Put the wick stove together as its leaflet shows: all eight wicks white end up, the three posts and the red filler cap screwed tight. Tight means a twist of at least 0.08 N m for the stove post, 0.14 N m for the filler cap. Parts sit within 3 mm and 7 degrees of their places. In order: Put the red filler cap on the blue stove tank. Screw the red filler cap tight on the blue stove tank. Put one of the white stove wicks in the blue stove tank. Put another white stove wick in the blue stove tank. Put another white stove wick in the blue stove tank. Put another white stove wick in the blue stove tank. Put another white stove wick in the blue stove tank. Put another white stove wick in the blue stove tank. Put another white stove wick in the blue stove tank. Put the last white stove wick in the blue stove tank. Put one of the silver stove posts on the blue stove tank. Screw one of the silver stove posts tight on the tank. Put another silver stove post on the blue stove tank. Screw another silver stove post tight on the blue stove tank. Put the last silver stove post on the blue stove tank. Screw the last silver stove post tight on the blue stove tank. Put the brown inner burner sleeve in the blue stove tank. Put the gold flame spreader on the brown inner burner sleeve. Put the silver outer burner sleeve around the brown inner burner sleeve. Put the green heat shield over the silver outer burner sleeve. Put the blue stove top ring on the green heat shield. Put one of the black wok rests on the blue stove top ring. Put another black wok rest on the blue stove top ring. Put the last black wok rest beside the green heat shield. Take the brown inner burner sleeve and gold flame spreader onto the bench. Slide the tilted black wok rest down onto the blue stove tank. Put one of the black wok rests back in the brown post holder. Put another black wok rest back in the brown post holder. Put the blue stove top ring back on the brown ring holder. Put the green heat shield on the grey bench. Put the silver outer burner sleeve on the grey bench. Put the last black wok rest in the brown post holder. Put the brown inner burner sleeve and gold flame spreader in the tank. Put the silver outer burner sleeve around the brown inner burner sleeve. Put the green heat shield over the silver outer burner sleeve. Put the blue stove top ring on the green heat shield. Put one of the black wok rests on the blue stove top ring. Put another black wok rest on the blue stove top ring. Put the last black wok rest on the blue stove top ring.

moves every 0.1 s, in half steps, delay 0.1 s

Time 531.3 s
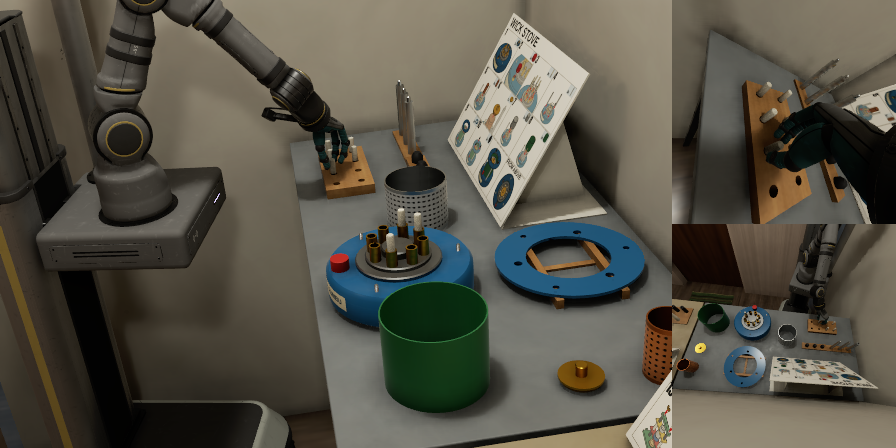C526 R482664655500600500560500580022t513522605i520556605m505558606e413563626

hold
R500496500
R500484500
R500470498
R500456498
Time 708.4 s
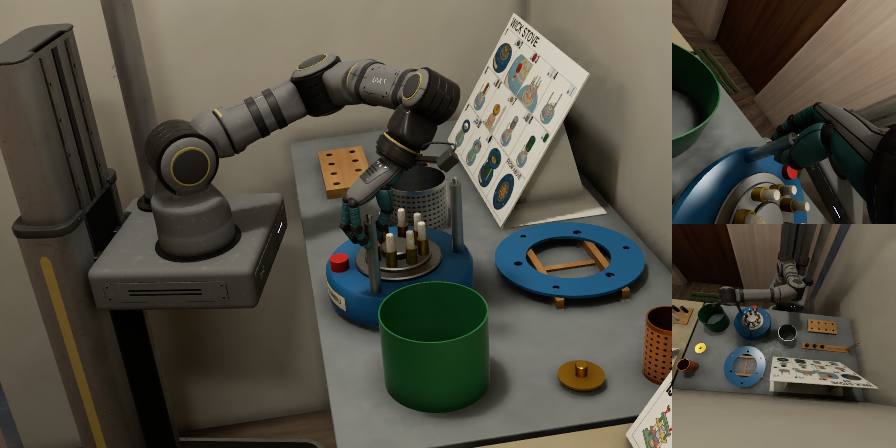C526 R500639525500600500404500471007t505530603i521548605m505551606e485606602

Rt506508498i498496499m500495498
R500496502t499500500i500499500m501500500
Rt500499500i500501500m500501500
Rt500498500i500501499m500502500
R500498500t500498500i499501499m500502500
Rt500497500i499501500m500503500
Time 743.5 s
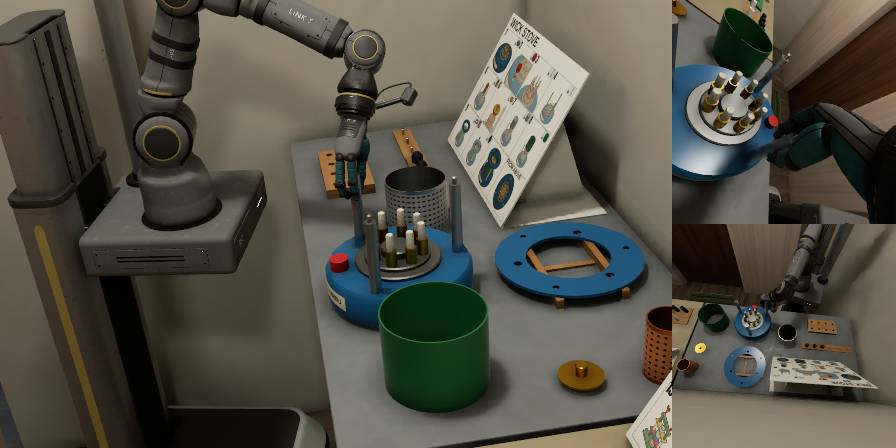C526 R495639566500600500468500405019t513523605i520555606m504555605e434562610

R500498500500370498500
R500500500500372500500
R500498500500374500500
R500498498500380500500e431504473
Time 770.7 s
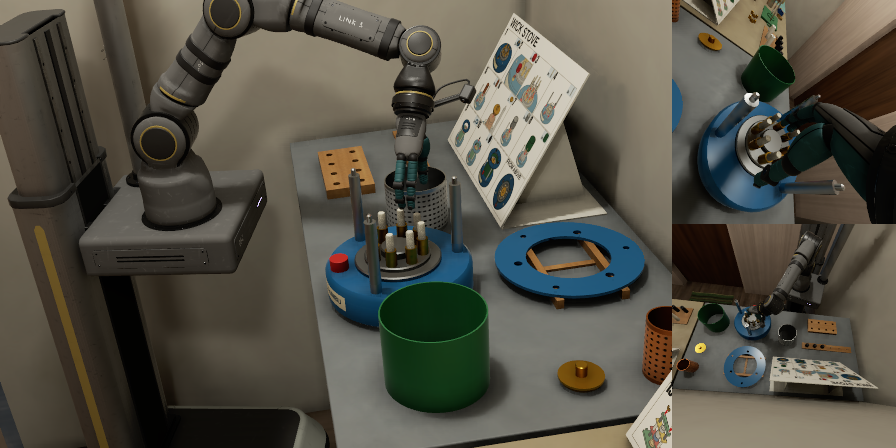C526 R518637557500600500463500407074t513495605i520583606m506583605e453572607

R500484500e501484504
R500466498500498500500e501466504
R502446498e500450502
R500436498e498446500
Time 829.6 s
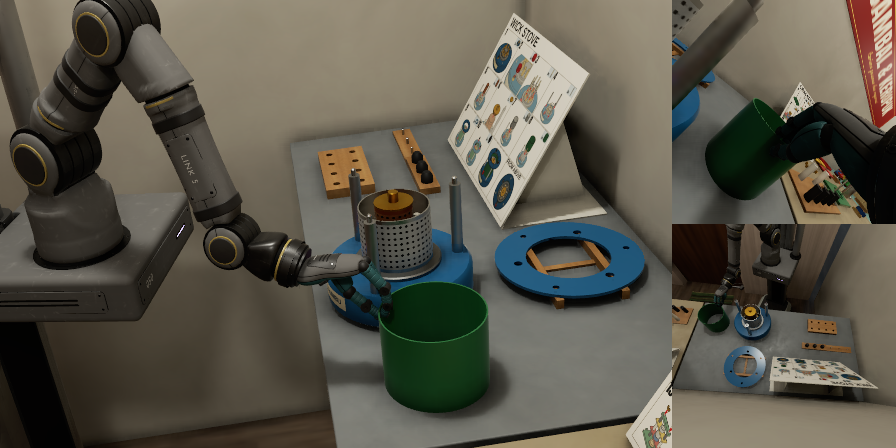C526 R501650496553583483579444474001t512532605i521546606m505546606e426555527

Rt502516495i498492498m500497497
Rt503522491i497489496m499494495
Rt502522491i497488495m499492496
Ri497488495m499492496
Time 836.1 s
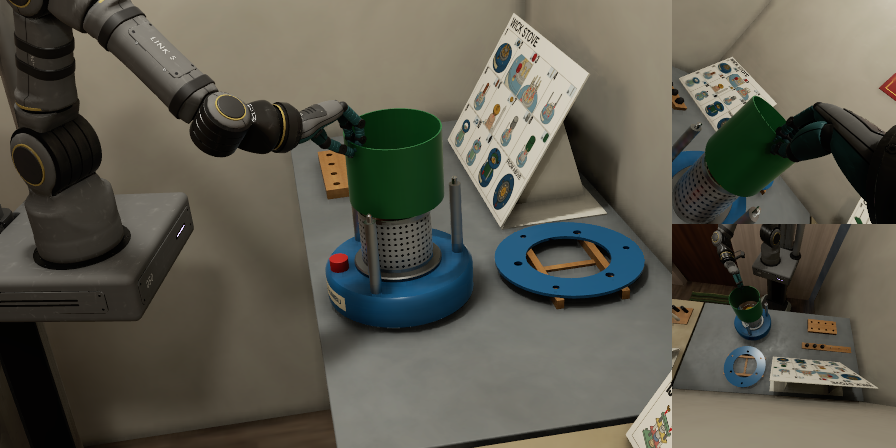C526 R496608536545583533572444542000t513535605i521545606m506545605e402540539

hold
hold
R496504503498500498500
R491508506493500497500
R487516509491500498500
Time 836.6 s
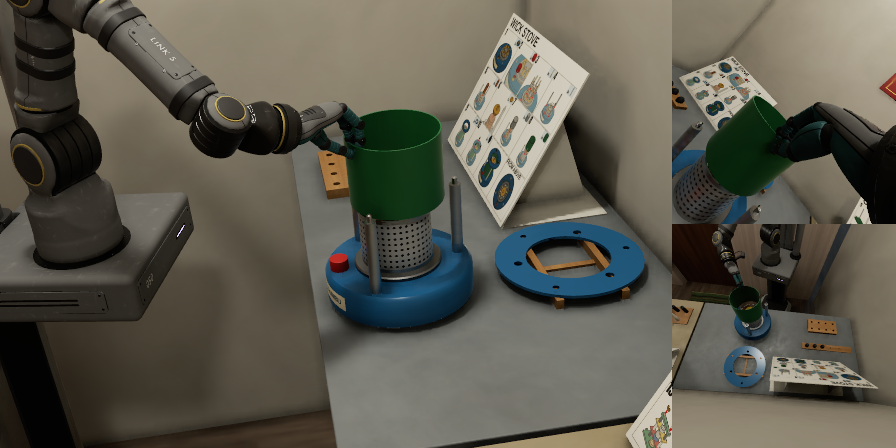C526 R495609536545583532572445542000t513535605i521545606m506545605e402540539

R489520506493500497500
R493530504
R496538501498498498500
R500546500
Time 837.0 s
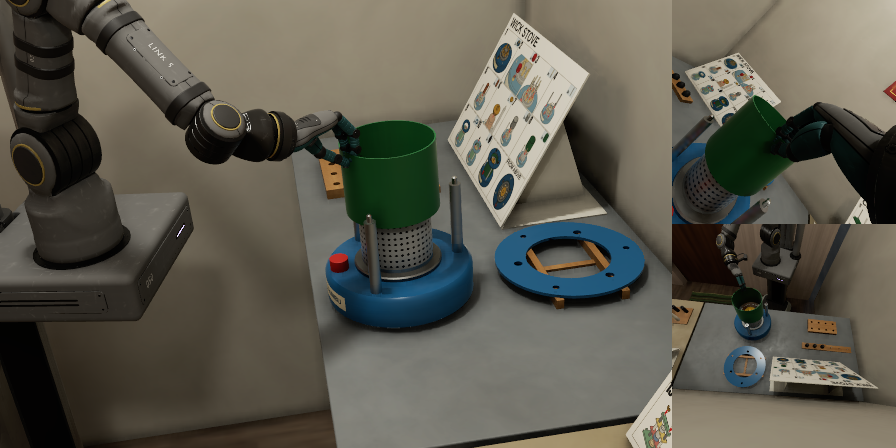C526 R494614537546584529571446544000t513535605i521545606m506545605e401540540

R500552500
R500560500
R500562500
R500558498
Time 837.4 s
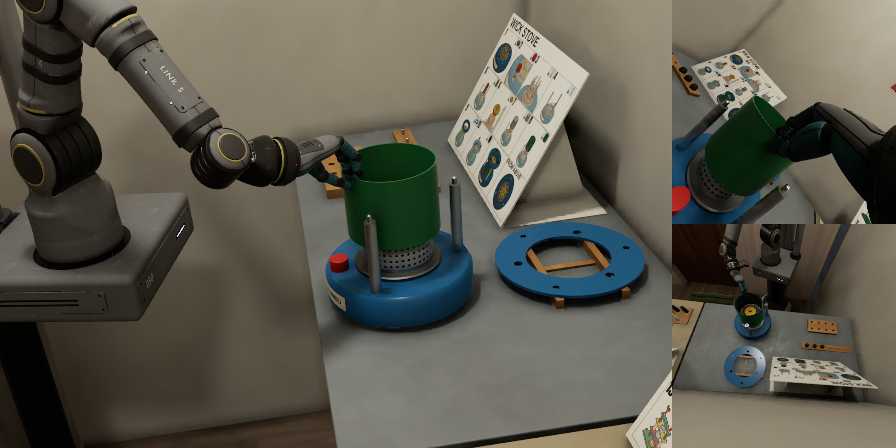C526 R494623537546584529571446545000t513535605i521545606m506545605e407542537

R500552498
R500544498
R500536500
R500526500
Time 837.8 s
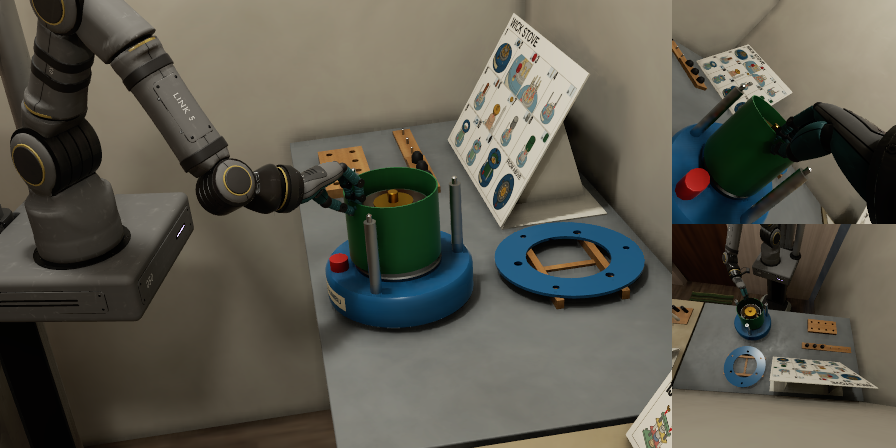C526 R494633537546584529571446545000t513535605i521545606m506545605e413545533

R500518500
hold
hold
hold
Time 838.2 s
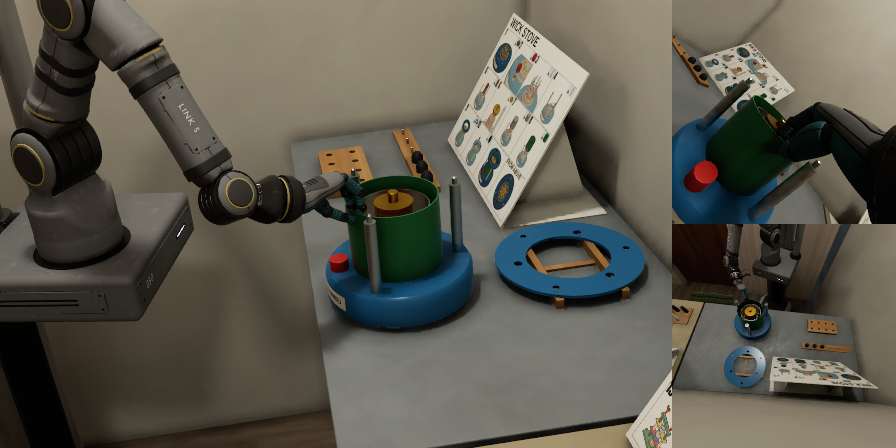C526 R494636537546584529571446545000t513535605i521545606m506545605e416547531

R498502498t502514495i498493498m499492496
R495502497t501505498i499497499m499497498
Rt500499500i500501500m500501500
Rt500498500m500501500
R500500498t500498500i500501500m500502500
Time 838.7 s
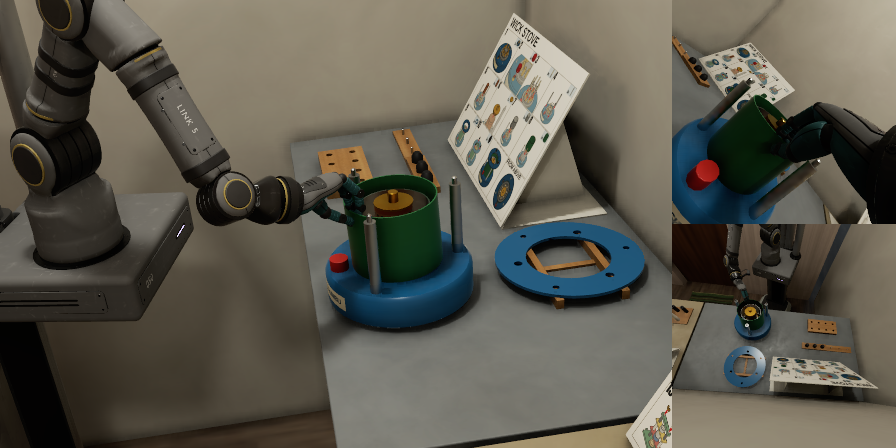C526 R493636537546584529571446545000t513534605i521547606m506547605e416547531

Rt500497500i500502499m500502499
Rt500493500i500505499m500505499
Ri499506499m500506500
hold
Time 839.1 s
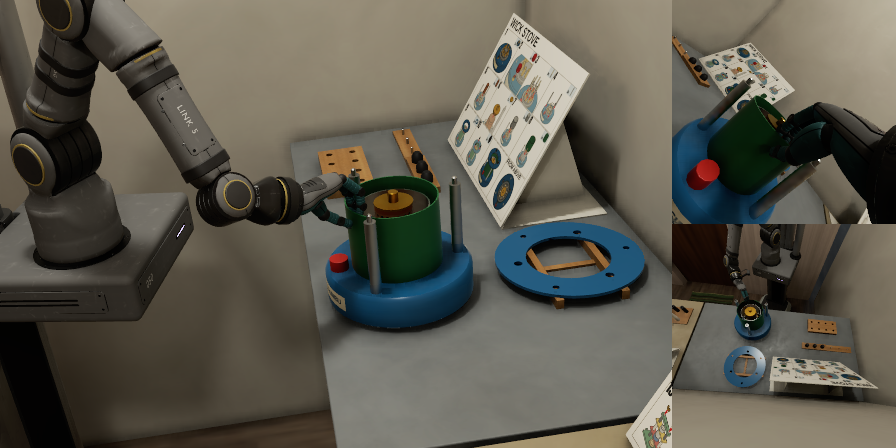C526 R493636537546584529571446545008t512530605i521551605m506551605e416547531

Ri499502500m499502501
Ri499499500m499499500
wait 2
R500484500i500499500m500499500
R502466500t500497500i500503500m500503500
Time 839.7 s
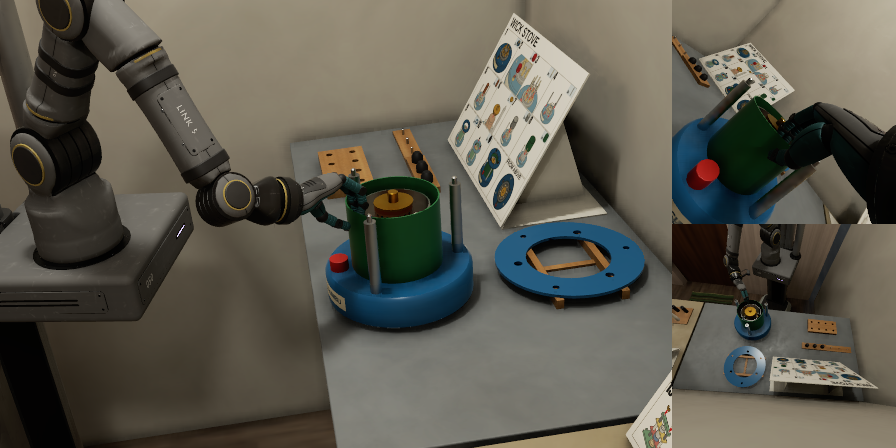C526 R493636537546584529571446545013t512526605i520552605m505553605e416547531

R504450497499498504500t500491500i500509500m500509500
R509448496495494507500t500486500i500514500m500514500
R515452493492488512500t500483500i500517500m500517500
R521460492489482515500t500486500i500514500m500514500
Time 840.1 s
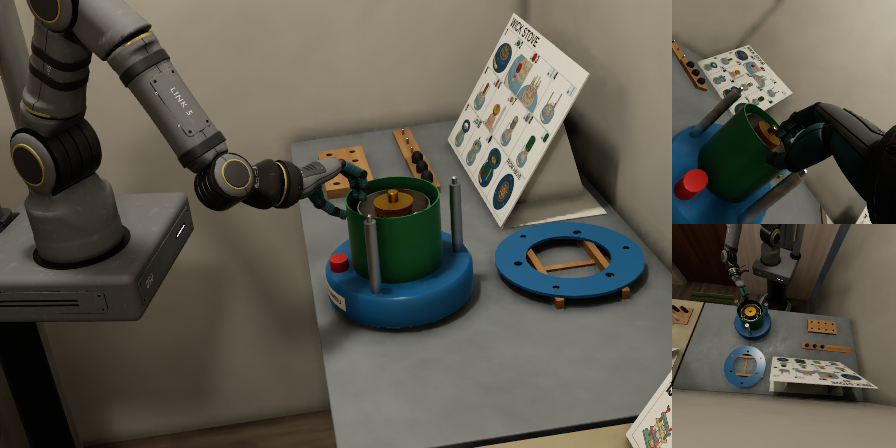C526 R493629536544585529571447547028t512519605i520560605m505560605e411544534

R525464491488478519500m500508500
R527466490484476520500
R527472490484478520500
R523480491483480518500
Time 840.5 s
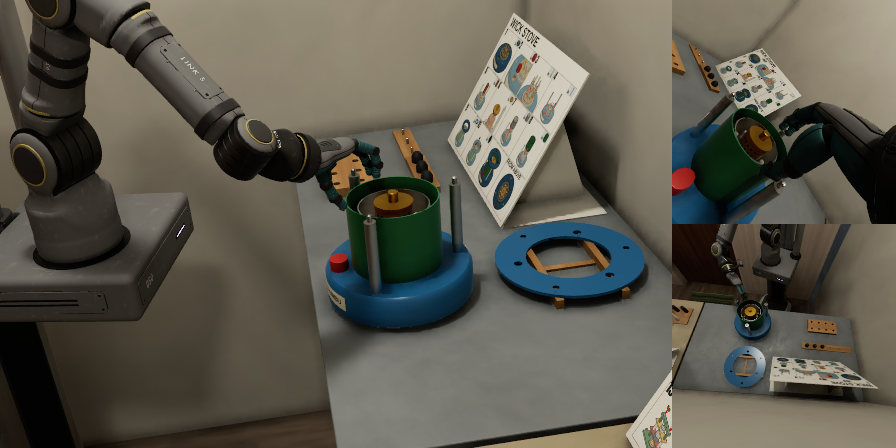C526 R497622535532591526569459559054t512506605i520573605m505573605e411544535

R519490492487484515500
R515496493490486510500
R511500496493490507500
hold
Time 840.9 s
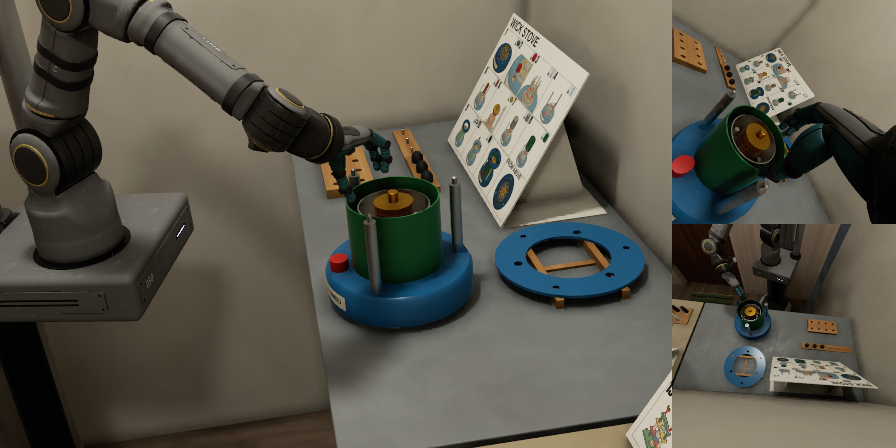C526 R500620534520596521566471570055t512505605i520574605m505573605e415546535

hold
hold
hold
B507502500
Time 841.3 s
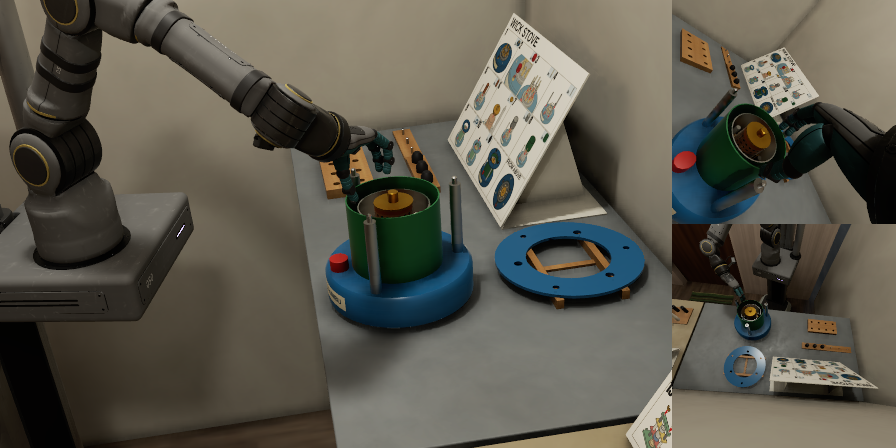C526 R501620533518596520564473572055t512505605i520574605m505573605e416546534

B519505500
B534508500
B546510500
B555513500
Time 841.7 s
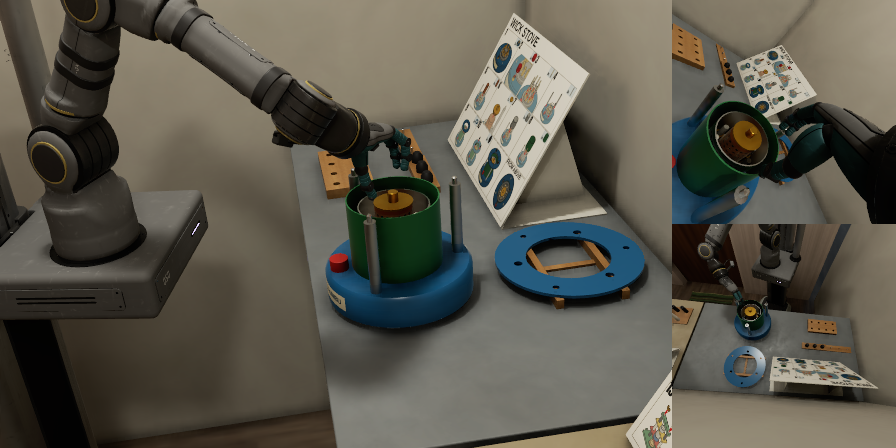C526 R510620534518596520564473572055t512505605i520574605m505573605e423546535

B561515500
B565516500
B564515500
B560514500
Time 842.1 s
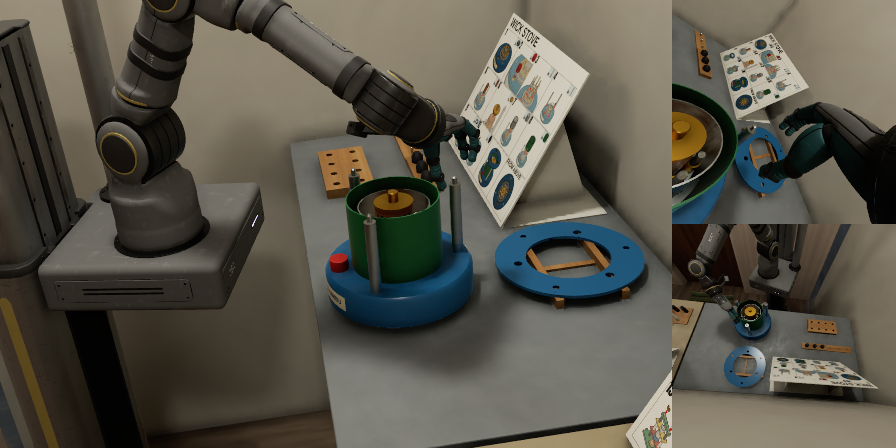C526 R535620537518596520564473572055t512505605i520574605m505573605e447546538

B552512500
B542510500
B528507500
B514503500
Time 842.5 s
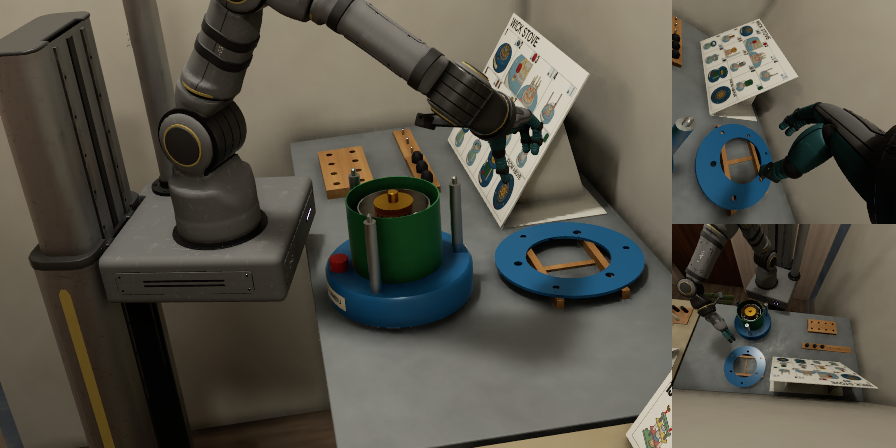C526 R556621539518596520564473572055t512505605i520574605m505573605e469546540

hold
hold
hold
hold
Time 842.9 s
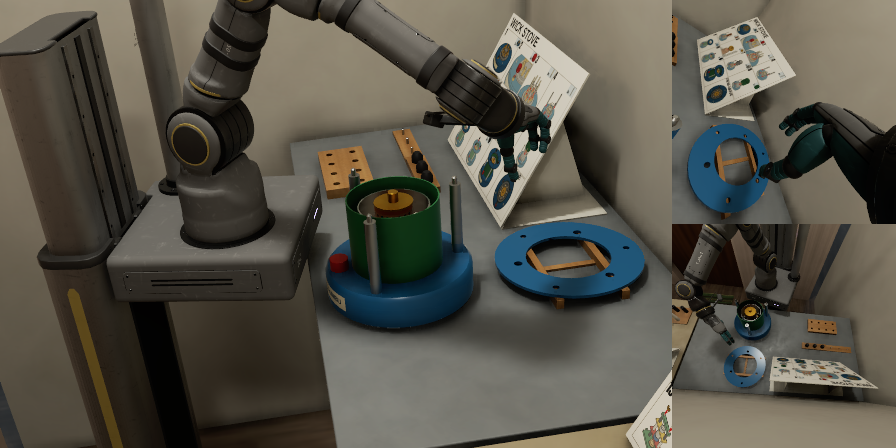C526 R557620539518596520564473572055t512505605i520574605m505573605e473546540

R507514496495494505500
R515530493489488508500
R525552491480478514500
R533566489475474517500
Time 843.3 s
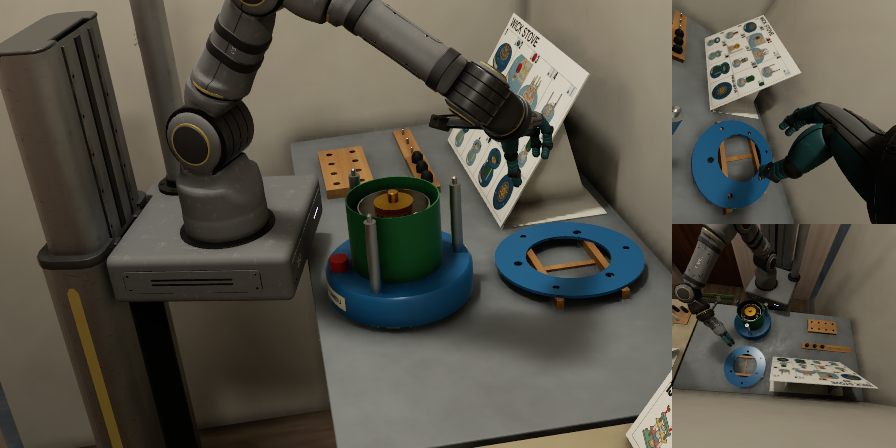C526 R559623538514598517562478575055t512505605i520574605m505573605e475548539

R538582488468466521500
R542594485464462522500
R544600485460460523500
R542598485459462519500
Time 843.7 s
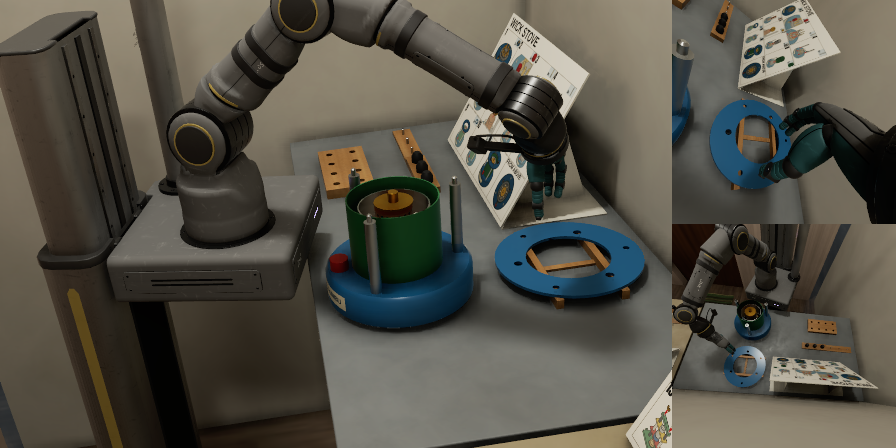C526 R565638535500600499546501589055t512505605i520574605m505573605e488557538

R536588488464466513500
R529576490469472508500e551572530
R519558494478482504500e537554529
R510540498486488503500e524536526
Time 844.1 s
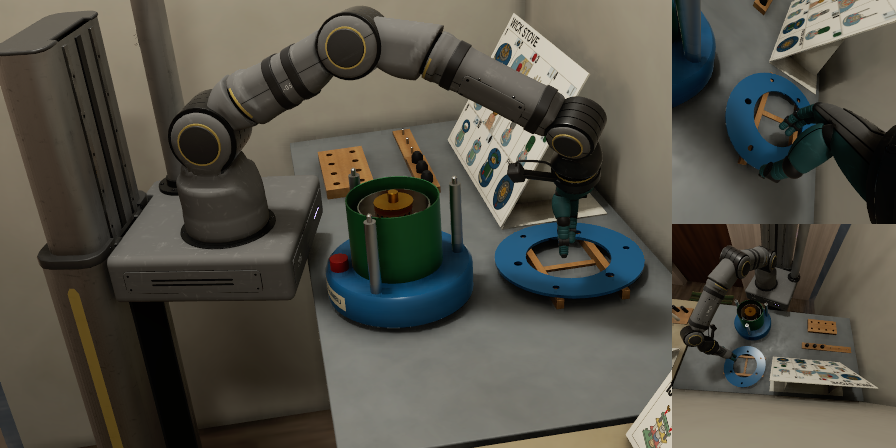C526 R571654533493597478526523594055t512505605i520574605m505573605e501573541

R504522499
R502512498
hold
R500502498
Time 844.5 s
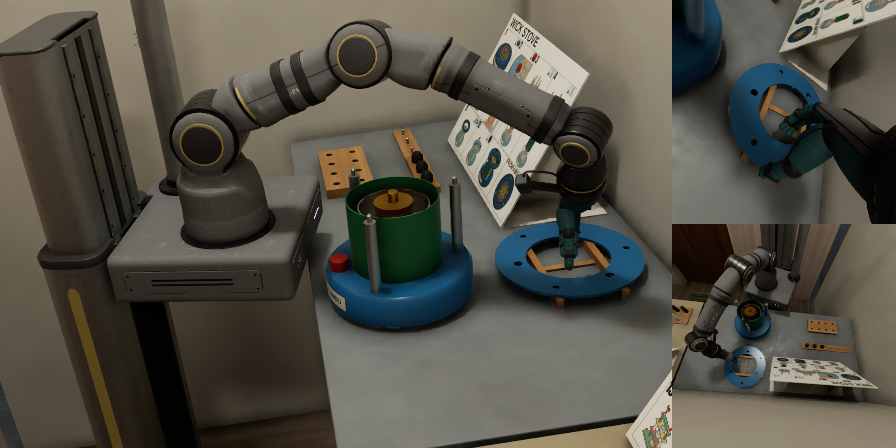C526 R572658532493596473522527594055t512505605i520574605m505573605e504578544

R500500500
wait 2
R500510498
R498522498
R498538498
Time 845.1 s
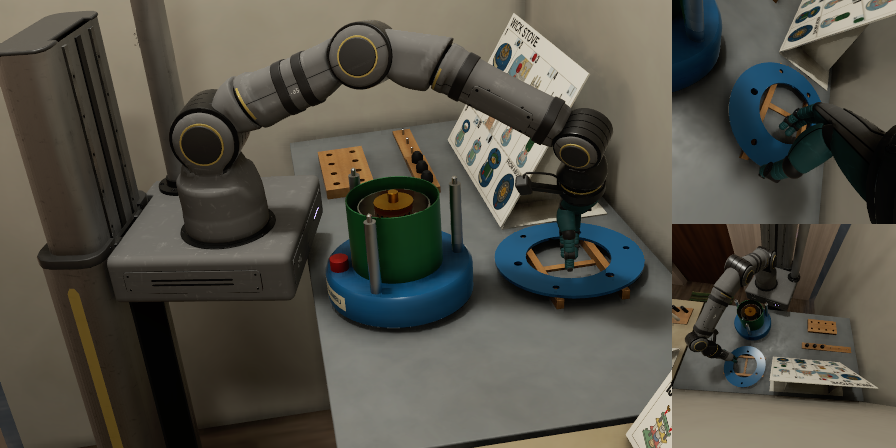C526 R572659532493596473523527593055t512505605i520574605m505573605e504578544

R498544500
R498544500
R498538500t500502500i500497500m500497500
R498532498t500504500i500495500m500495500
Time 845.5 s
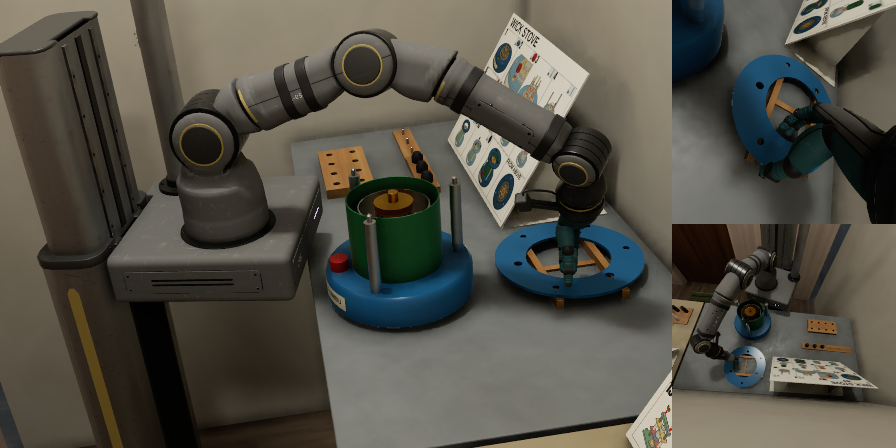C526 R572666532493596474523527594055t512505605i520574605m505573605e505581544

R498522498i500495500m500495500
R500512500t500504500i500495500m500495500
R500504500t500503500i500495500m500495500
Rt500504500i500495500m500495500
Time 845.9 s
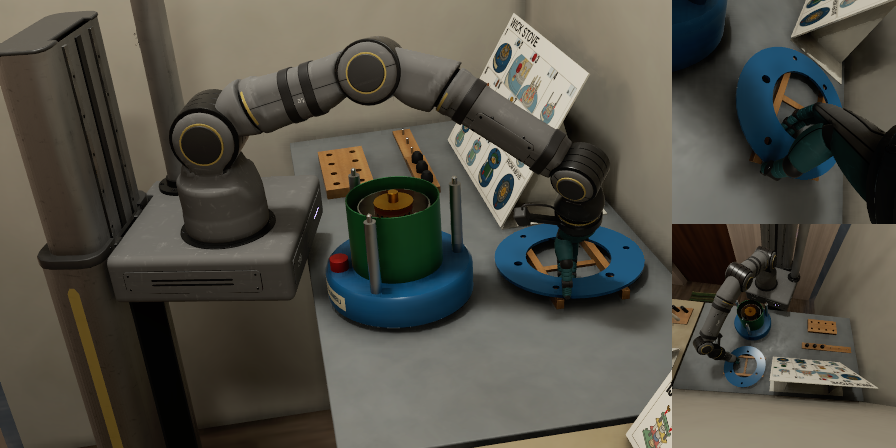C526 R571671532493596473522527594047t512509605i520568605m505568605e506584544

Rt500499500i500495500m500495500
Ri500498500m500495500
Ri500501500m500495500
Rm500495500
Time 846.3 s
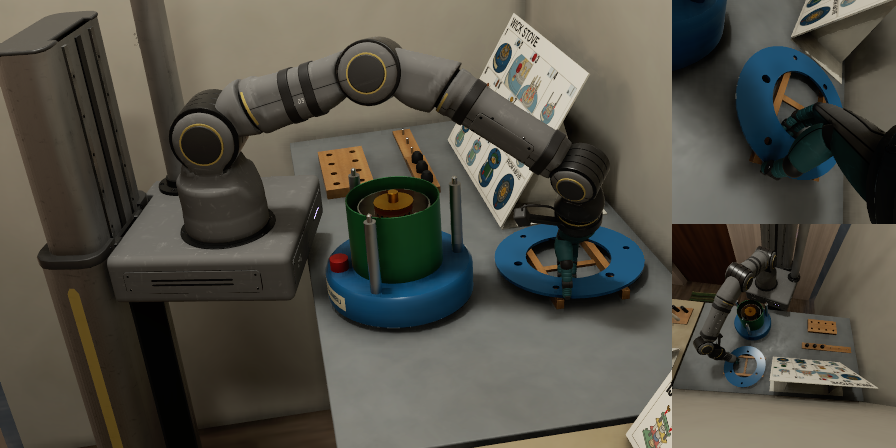C526 R572671533493596473523527593042t512508605i520564605m505562605e506584544

Rt500503500i500498500m500499500
Rt501509499i500495499m500497498
Rt501514499i500492499m500495498
Rt501514498m500494498
Rt501515498i499491499m500492498
hold
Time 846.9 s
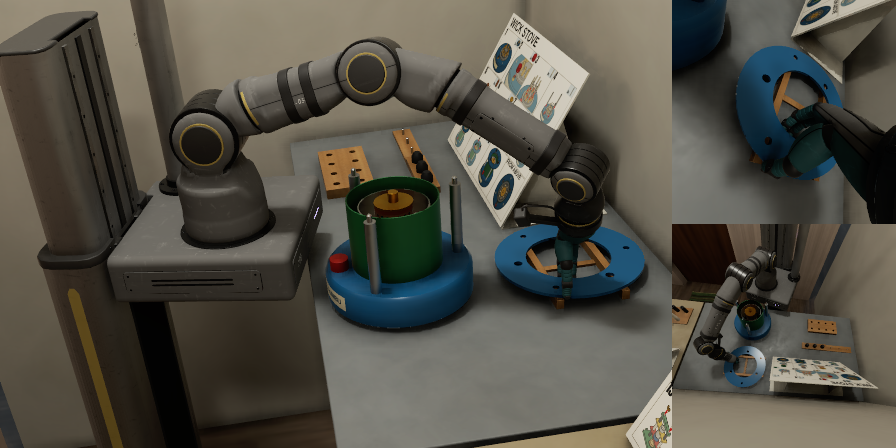C526 R572671532493596473523528593038t513511605i520563605m506559605e506584544

Rt501514498
R500494498
R500488498
R500478498
